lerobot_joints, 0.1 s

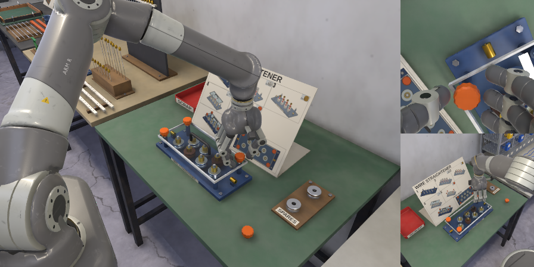R joints -59 57 -59 98 37 70 162, 601 177 91, 0 0 -100, -93 37 0, 39, tips 0 -32 176, 30 29 178, 0 30 178, -30 29 178. Torso joints 767. Base. Camera 161 -420 725, 37 71 -60, 88 -48 -4
{"j1.pos": -58.7, "j2.pos": 56.6, "j3.pos": -58.7, "j4.pos": 98.3, "j5.pos": 36.5, "j6.pos": 70.0, "j7.pos": 161.8, "grip.pos": 25, "thumb_x.pos": 0.0, "thumb_y.pos": -32.2, "thumb_z.pos": 175.7, "index_x.pos": 30.3, "index_y.pos": 29.1, "index_z.pos": 178.2, "middle_x.pos": 0.0, "middle_y.pos": 29.8, "middle_z.pos": 178.4, "ring_x.pos": -30.3, "ring_y.pos": 29.3, "ring_z.pos": 178.1, "t1.pos": 767.4, "forward.pos": 0.0, "left.pos": 0.0, "turn_left.pos": 0.0}

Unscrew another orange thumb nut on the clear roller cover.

{"j1.pos": -58.7, "j2.pos": 56.6, "j3.pos": -58.7, "j4.pos": 98.2, "j5.pos": 36.5, "j6.pos": 70.0, "j7.pos": 161.7, "grip.pos": 9, "thumb_x.pos": 0.0, "thumb_y.pos": -21.2, "thumb_z.pos": 175.7, "index_x.pos": 30.3, "index_y.pos": 18.2, "index_z.pos": 178.2, "middle_x.pos": 0.0, "middle_y.pos": 19.0, "middle_z.pos": 178.4, "ring_x.pos": -30.3, "ring_y.pos": 18.4, "ring_z.pos": 178.1, "t1.pos": 767.4, "forward.pos": 0.0, "left.pos": 0.0, "turn_left.pos": 0.0}
